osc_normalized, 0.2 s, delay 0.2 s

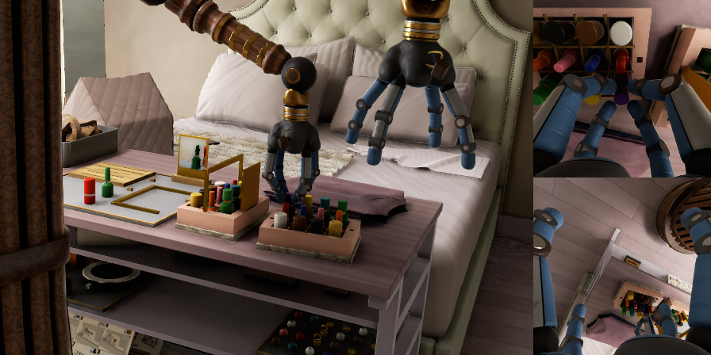R 414 -502 326, 0 0 -100, 0 100 0, 195, tips 0 -110 179, 109 0 179, 0 109 179, -109 0 179. L 621 -110 110, 0 0 -100, -93 36 0, 31, tips 0 24 179, 24 0 178, 0 -26 178, -24 0 178. Base. Camera -594 -1002 553, 76 60 -26, 63 -77 6

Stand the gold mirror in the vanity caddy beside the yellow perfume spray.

[0.000, 0.000, 0.000, 0.000, 0.000, 0.000, -1.00, 0.000, 0.000, 0.000, 0.000, 0.000, 0.000, 0.000, 0.000, 0.000, 0.000, 0.000, 0.000, 0.025, 0.104, 0.172, 0.000, 0.002, 0.091, 0.61, 0.000, 0.000, 0.000, 0.000, 0.000, 0.000, 0.000, 0.000, 0.000, 0.000, 0.000, 0.000, 0.000, 0.000, 0.000]
